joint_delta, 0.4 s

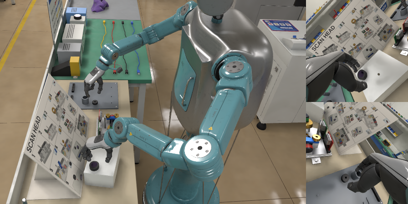R joints 33 44 -45 100 42 -54 14, 496 -224 869, 0 0 -100, 89 45 0, 26, tips 15 18 125, 15 75 125, 6 44 74. L joints 73 58 -92 111 43 -48 51, 485 230 927, -1 0 -100, -95 32 1, 51, tips 15 -14 124, 24 -80 125, 6 -79 125. Torso joints 372. Base. Camera 479 917 1775, -19 -74 -64, -98 17 9

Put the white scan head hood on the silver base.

R500500500500500500500501t500500500i500501500m500500499 L440395573506368149923500t500500500i500500500m500500500 B500500500
